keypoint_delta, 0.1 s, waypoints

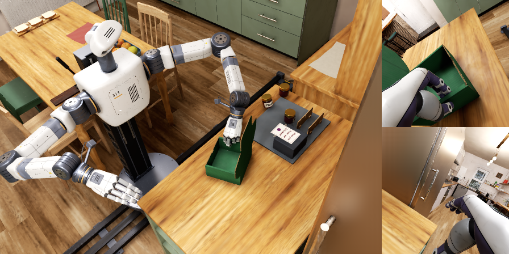R -323 936 562, 56 83 -5, 71 -51 -48, 96, tips 15 -12 123, 21 106 124, 4 106 125, -13 107 122, -28 104 102. L 45 1215 967, 0 100 0, 41 0 91, 5, tips 15 -35 124, 24 -55 126, 7 -55 125, -10 -42 56, -22 -42 51. Base. Camera 1288, -9 74 66, 99 12 0

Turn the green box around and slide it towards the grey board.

R499501500502499499502498500t500500500i500500500r500500500l500500500 L533500504504500493498500509t501484495i498509497m499505498r500499500l501500500
